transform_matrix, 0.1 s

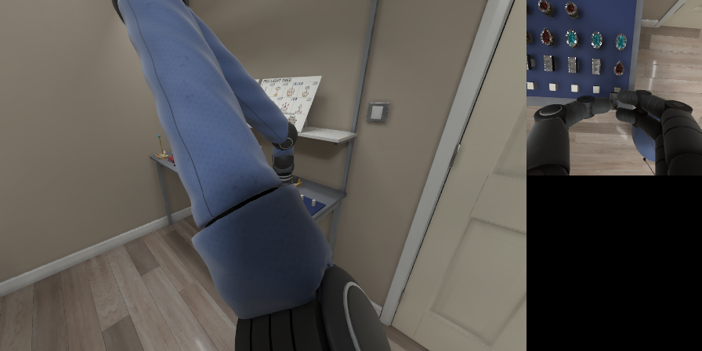R 204 -788 807, -6 -10 -99, -89 45 1, 7, tips 0 -16 159, 15 13 160, -15 13 160. Base. Head -72 22. Camera 80 -96 1284, 28 -88 -39, -95 -31 0
matrix: -0.442 -0.895 -0.064 0.204 -0.889 0.446 -0.102 -0.788 0.120 0.012 -0.993 0.807; gripper: 0.007; thumb: 0.000 -0.016 0.159; index: 0.015 0.013 0.160; middle: -0.015 0.013 0.160
base: 0.000 0.000 0.000
head: -1.259 0.390

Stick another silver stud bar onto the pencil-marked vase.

matrix: -0.413 -0.887 -0.208 0.244 -0.851 0.457 -0.257 -0.805 0.323 0.071 -0.944 0.826; gripper: 0.000; thumb: 0.000 -0.010 0.155; index: 0.015 0.008 0.158; middle: -0.015 0.009 0.158
head: -1.258 0.390
